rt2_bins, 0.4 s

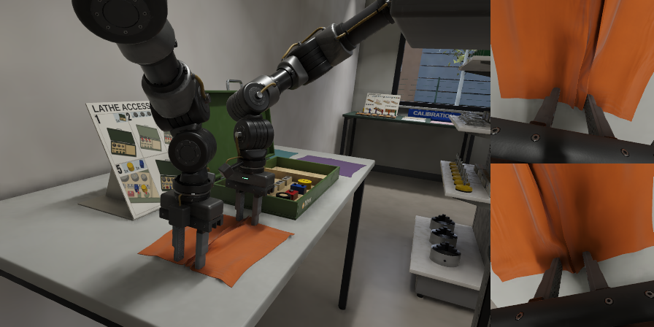R 433 -113 14, 0 0 -100, 100 -5 0, 33. L 430 131 14, 0 0 -100, -100 2 0, 39. Base. Camera 67 647 348, 44 -87 -23, -88 -46 7

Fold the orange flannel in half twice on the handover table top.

0 128 128 128 128 128 128 162 129 128 128 128 128 128 140 128 128 128
